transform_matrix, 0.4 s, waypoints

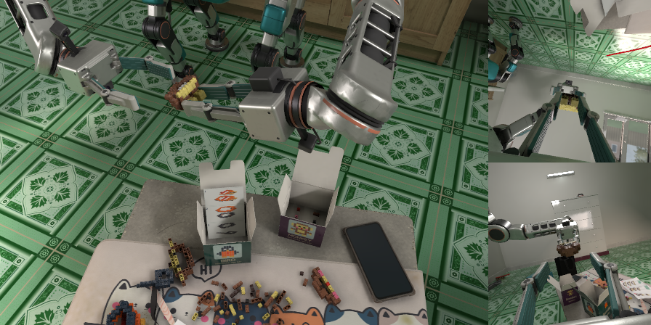R 670 143 294, 12 99 12, 99 -12 0, 86. L 684 261 314, -11 -92 -38, 99 -12 0, 34. Camera 1101 532 748, -58 -27 -77, -42 91 -1
right matrix: -0.019 0.993 0.120 0.670 -0.119 -0.122 0.985 0.143 0.993 0.005 0.120 0.294; gripper: 0.086
left matrix: 0.048 0.992 -0.114 0.684 0.373 -0.124 -0.919 0.261 -0.926 0.002 -0.377 0.314; gripper: 0.034

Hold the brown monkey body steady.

right matrix: -0.015 0.993 0.120 0.673 -0.109 -0.121 0.987 0.170 0.994 0.002 0.110 0.298
left matrix: 0.047 0.992 -0.114 0.684 0.371 -0.123 -0.920 0.261 -0.927 0.001 -0.374 0.314; gripper: 0.032
